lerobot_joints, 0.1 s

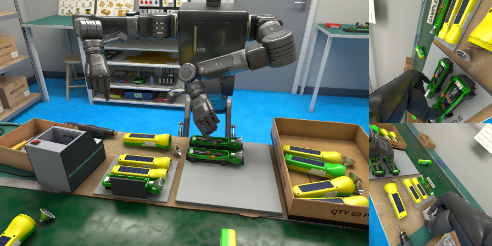R joints 96 86 -83 118 88 -59 8, 435 -349 944, 0 1 -100, 90 43 1, 5, tips 15 33 125, 16 61 126, 7 44 74, -10 40 66, -21 39 60. L joints 96 2 -111 100 51 -104 84, 459 21 828, 5 57 -82, -100 8 0, 47, tips 15 -5 125, 15 -89 126, 6 -43 73, -10 -41 64, -22 -39 59. Torso joints 230. Camera 1252 2 1322, -86 -9 -50, -10 99 1
{"right_j1.pos": 95.5, "right_j2.pos": 86.3, "right_j3.pos": -83.3, "right_j4.pos": 118.4, "right_j5.pos": 88.2, "right_j6.pos": -58.6, "right_j7.pos": 8.1, "right_grip.pos": 5, "right_thumb_x.pos": 14.9, "right_thumb_y.pos": 32.6, "right_thumb_z.pos": 124.7, "right_index_x.pos": 15.9, "right_index_y.pos": 60.6, "right_index_z.pos": 125.9, "right_middle_x.pos": 6.6, "right_middle_y.pos": 43.7, "right_middle_z.pos": 74.1, "right_ring_x.pos": -9.7, "right_ring_y.pos": 40.0, "right_ring_z.pos": 66.1, "right_little_x.pos": -20.9, "right_little_y.pos": 39.1, "right_little_z.pos": 59.8, "left_j1.pos": 96.4, "left_j2.pos": 2.2, "left_j3.pos": -110.5, "left_j4.pos": 100.2, "left_j5.pos": 50.8, "left_j6.pos": -103.5, "left_j7.pos": 84.1, "left_grip.pos": 49, "left_thumb_x.pos": 14.6, "left_thumb_y.pos": -4.6, "left_thumb_z.pos": 124.6, "left_index_x.pos": 14.7, "left_index_y.pos": -89.4, "left_index_z.pos": 126.3, "left_middle_x.pos": 6.1, "left_middle_y.pos": -43.5, "left_middle_z.pos": 73.3, "left_ring_x.pos": -9.7, "left_ring_y.pos": -40.5, "left_ring_z.pos": 64.2, "left_little_x.pos": -21.6, "left_little_y.pos": -38.8, "left_little_z.pos": 58.6, "t1.pos": 230.4}

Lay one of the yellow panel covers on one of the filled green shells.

{"right_j1.pos": 95.8, "right_j2.pos": 90.5, "right_j3.pos": -81.6, "right_j4.pos": 116.0, "right_j5.pos": 93.2, "right_j6.pos": -60.6, "right_j7.pos": 0.5, "right_grip.pos": 4, "right_thumb_x.pos": 14.8, "right_thumb_y.pos": 32.8, "right_thumb_z.pos": 124.7, "right_index_x.pos": 15.7, "right_index_y.pos": 60.9, "right_index_z.pos": 125.9, "right_middle_x.pos": 6.6, "right_middle_y.pos": 43.7, "right_middle_z.pos": 73.7, "right_ring_x.pos": -9.8, "right_ring_y.pos": 40.0, "right_ring_z.pos": 65.6, "right_little_x.pos": -20.6, "right_little_y.pos": 39.1, "right_little_z.pos": 60.0, "left_j1.pos": 94.8, "left_j2.pos": 0.2, "left_j3.pos": -107.4, "left_j4.pos": 94.8, "left_j5.pos": 50.0, "left_j6.pos": -99.5, "left_j7.pos": 83.6, "left_grip.pos": 51, "left_thumb_x.pos": 14.6, "left_thumb_y.pos": -2.4, "left_thumb_z.pos": 124.2, "left_index_x.pos": 14.7, "left_index_y.pos": -90.7, "left_index_z.pos": 126.1, "left_middle_x.pos": 6.1, "left_middle_y.pos": -43.4, "left_middle_z.pos": 74.5, "left_ring_x.pos": -9.7, "left_ring_y.pos": -40.6, "left_ring_z.pos": 65.5, "left_little_x.pos": -21.5, "left_little_y.pos": -38.6, "left_little_z.pos": 59.0, "t1.pos": 230.3}
